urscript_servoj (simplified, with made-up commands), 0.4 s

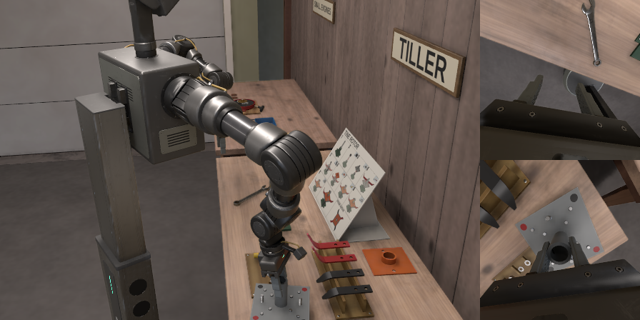R joints 43 89 -114 127 -19 -44 -22, 159 -509 930, 9 -14 -99, -83 -55 1, 36. L joints 90 37 -117 114 -65 -11 -36, 440 258 1022, 0 0 -100, -35 -93 0, 64. Torso joints 940. Base. Camera -485 -1333 1808, 49 77 -42, 83 -55 -4
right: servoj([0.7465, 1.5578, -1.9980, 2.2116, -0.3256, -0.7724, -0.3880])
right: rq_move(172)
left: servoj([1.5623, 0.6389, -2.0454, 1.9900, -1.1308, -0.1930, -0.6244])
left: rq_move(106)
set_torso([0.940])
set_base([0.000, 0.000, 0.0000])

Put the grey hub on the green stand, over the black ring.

right: servoj([0.9818, 1.4031, -1.8110, 2.4363, -1.0201, -0.8365, -0.0567])
right: rq_move(197)
left: servoj([1.5605, 0.6425, -2.0462, 1.9902, -1.1282, -0.1951, -0.6283])
set_base([0.000, 0.000, -0.0002])
